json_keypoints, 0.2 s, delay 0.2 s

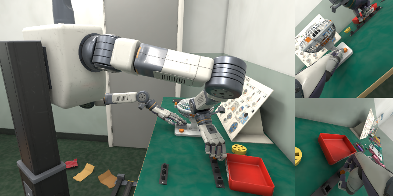R 367 -462 894, -4 -6 -100, -53 -84 7, 11, tips 17 28 106, 17 66 108, 6 43 74, -10 40 66, -21 39 60. L 502 -125 871, 8 -16 -98, -39 90 -18, 31, tips 56 -104 74, 27 -144 96, 4 -156 99, -18 -146 96, -40 -122 85. Base. Camera -334 -716 1356, 72 63 -29, 65 -76 -1
{"right": {"points": [371.8, -455.2, 1013.8, 375.1, -449.1, 893.0, 358.4, -475.6, 895.3], "thumb": [17.0, 28.4, 106.1], "index": [17.3, 66.1, 108.3], "middle": [5.9, 43.5, 73.6], "ring": [-9.8, 40.2, 66.2], "little": [-21.0, 39.5, 59.9]}, "left": {"points": [492.2, -105.7, 989.2, 491.8, -102.2, 866.6, 511.8, -148.5, 875.9], "thumb": [55.9, -103.6, 74.5], "index": [26.8, -144.1, 95.9], "middle": [4.5, -155.7, 98.8], "ring": [-18.1, -146.4, 95.6], "little": [-39.5, -122.5, 85.0]}, "base": [0.0, 0.0, 0.000]}

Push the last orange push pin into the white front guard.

{"right": {"points": [375.6, -456.1, 1004.2, 378.7, -449.5, 883.3, 361.7, -476.5, 885.7], "thumb": [17.0, 28.6, 106.2], "index": [17.3, 65.9, 108.2], "middle": [5.9, 43.7, 73.9], "ring": [-9.9, 40.2, 65.9], "little": [-21.7, 39.6, 59.5]}, "left": {"points": [498.0, -114.2, 961.1, 491.0, -101.1, 840.7, 505.2, -134.2, 841.6], "thumb": [56.0, -103.6, 74.5], "index": [25.8, -130.8, 108.5], "middle": [5.6, -125.0, 123.5], "ring": [-17.1, -143.3, 99.6], "little": [-39.8, -123.3, 85.3]}}
